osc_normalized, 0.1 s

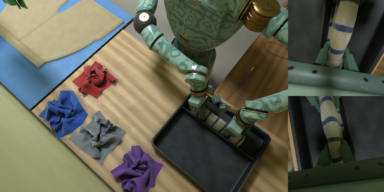R 435 304 37, 10 52 -85, 99 0 11, 25. L 435 411 34, 13 -8 -99, -99 1 -13, 34. Base. Camera 856 304 933, -32 -26 -91, -65 76 1

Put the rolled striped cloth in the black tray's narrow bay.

[-0.003, 0.000, -0.011, 0.000, 0.000, 0.000, 0.61, -0.009, 0.000, -0.007, 0.000, 0.000, 0.000, 0.45, 0.000, 0.000, 0.000]
